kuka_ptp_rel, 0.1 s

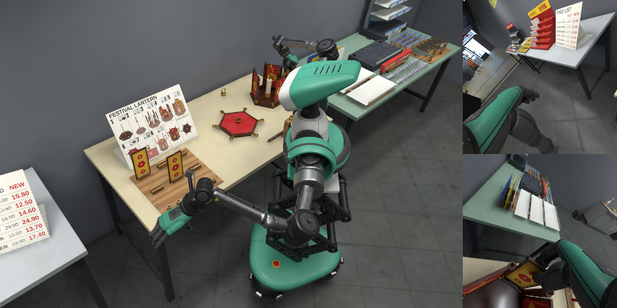R joints 56 123 -73 85 84 -87 123, 117 -761 187, 8 -2 -100, -91 -42 -7, 2, tips 16 36 124, 24 53 125, 7 52 125, -10 43 56, -22 42 51. L joints 91 87 -57 91 72 -82 28, 494 553 331, 1 0 -100, -89 -45 -1, 96, tips 15 12 123, 21 -106 124, 4 -106 125, -13 -107 122, -28 -104 102. Torso joints 221. Base. Camera 253 1182 1323, 7 -72 -69, -99 -12 3

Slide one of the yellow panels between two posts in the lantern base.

R: PTP_REL {A1 -0.03, A2 -0.21, A3 -0.11, A4 0.00, A5 -0.04, A6 0.13, A7 0.22}
R: GRIP(0.4)
